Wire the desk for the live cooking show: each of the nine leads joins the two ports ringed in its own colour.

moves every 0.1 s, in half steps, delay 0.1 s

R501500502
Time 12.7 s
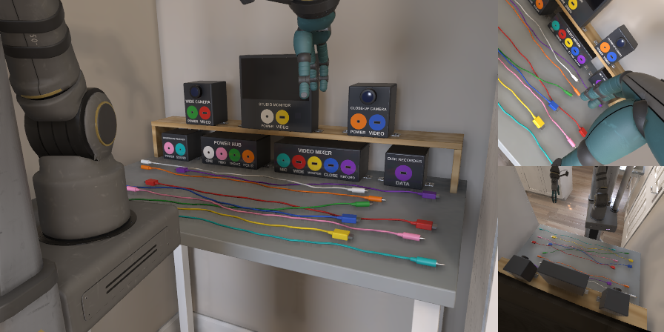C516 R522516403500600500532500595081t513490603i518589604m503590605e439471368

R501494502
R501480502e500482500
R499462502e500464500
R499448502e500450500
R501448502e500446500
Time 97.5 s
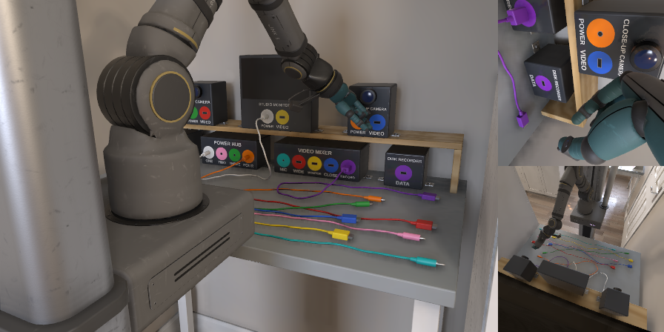C516 R564551485557573463551504586010t512524605i513555606m506536562e493466426

R503600505
R503600505
R503600505
R501596504
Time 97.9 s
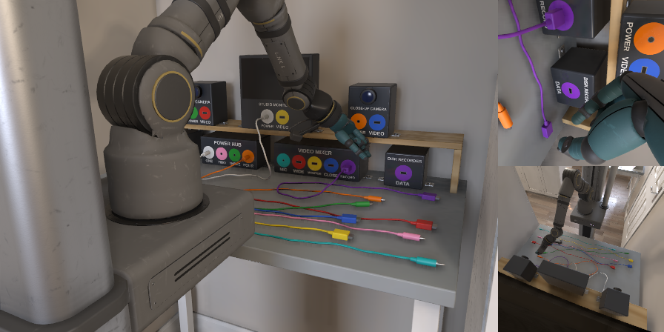C516 R565566485557573463551504586010t512524605i513555606m506536562e496472431

R499582504
R501562502
R502540501
R502522501
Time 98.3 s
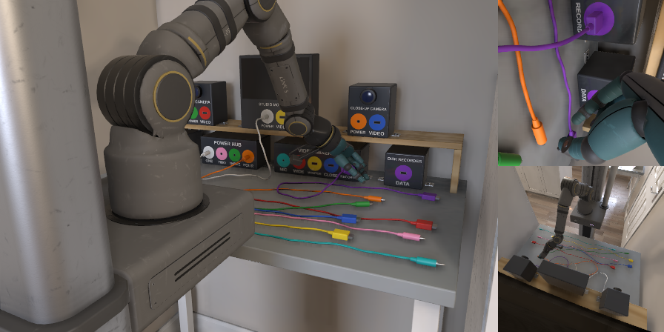C516 R565579486557573463551504586010t512524605i513555606m506536562e499481437

hold
hold
hold
R505518495500498500500
R508536492500496500500
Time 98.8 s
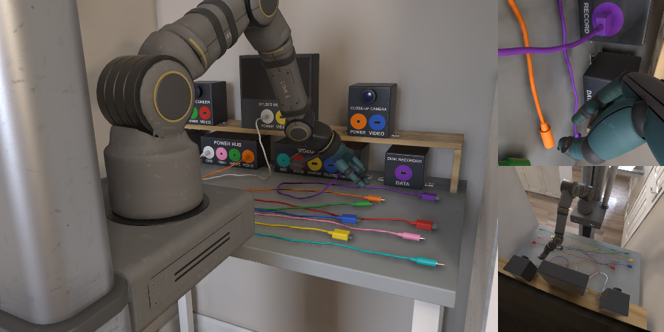C516 R565581486557573463551504586010t512524605i513555606m506536562e500483438

R511544491
R510538494
R505524497
R502514499
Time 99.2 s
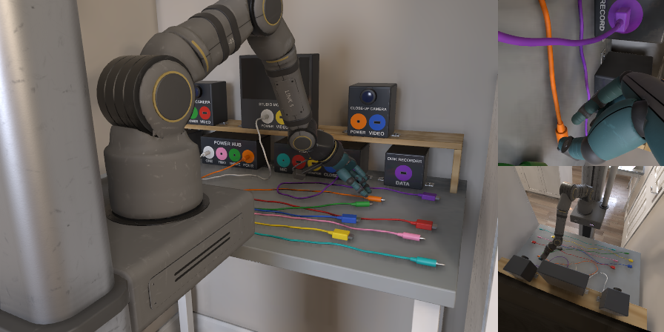C516 R566587485558573464549504587010t512524605i513555606m506536562e502487439

hold
hold
hold
Rt500503500i500495500
Rt500505500i500493500
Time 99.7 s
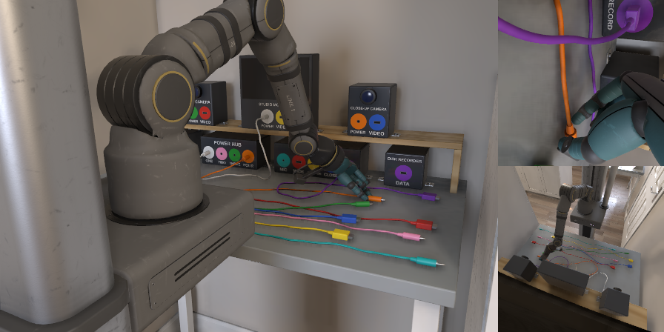C516 R566589485558573464549504587010t512524605i513555606m506536562e502488440

Rt500505500i501492499
Rt500505500i501492499
Rt500503500
Rt501504499i501496499m500500499
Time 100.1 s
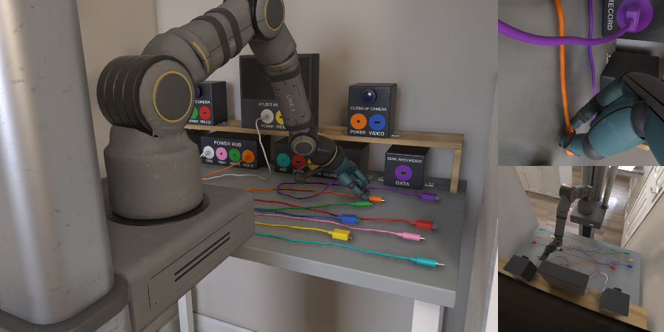C516 R566589485558573464549504587002t512528605i513548606m506536562e502488440

Rm500500498
R502496499t501506498i501495498m500500497
R500492500
R500480500t500505499m500500498
